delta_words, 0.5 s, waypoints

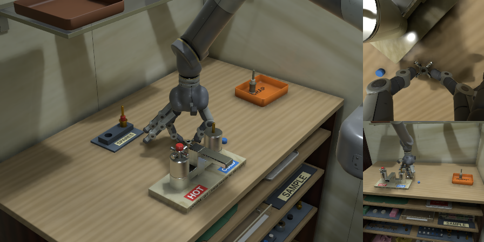R 24 819 1305, 0 100 0, -100 0 -8, 30, tips 0 -28 176, 30 124 157, 0 26 178, -30 123 159. Camera 860, 0 51 86, 100 0 0

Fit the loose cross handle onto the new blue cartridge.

R down 16 tipaway 0 close 10t500505500i500501500m500495500r500502498
